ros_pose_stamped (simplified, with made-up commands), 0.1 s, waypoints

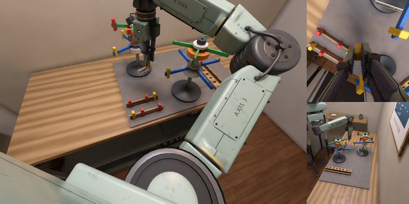R 660 199 220, -1 0 -100, 96 -26 -1, 12. Base. Camera 226 24 538, 56 19 -81, 33 -95 0
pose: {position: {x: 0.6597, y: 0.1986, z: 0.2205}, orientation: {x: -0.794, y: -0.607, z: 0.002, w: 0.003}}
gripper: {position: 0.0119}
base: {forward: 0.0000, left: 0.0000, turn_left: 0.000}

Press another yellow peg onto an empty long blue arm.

pose: {position: {x: 0.7263, y: 0.1673, z: 0.2554}, orientation: {x: -0.661, y: -0.750, z: -0.001, w: 0.001}}
gripper: {position: 0.0001}
base: {forward: -0.0003, left: -0.0001, turn_left: -0.001}
